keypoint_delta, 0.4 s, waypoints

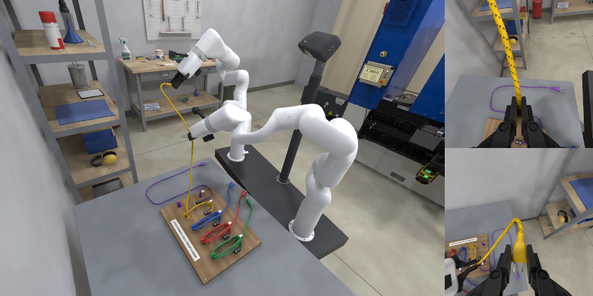R -191 325 996, -62 74 -28, -40 0 91, 23. L -97 525 851, -58 68 44, 71 16 68, 6. Camera 858, 4 56 82, 100 -8 0

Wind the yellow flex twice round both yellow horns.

R562583479510503502523503457 L629531500517506503524511512
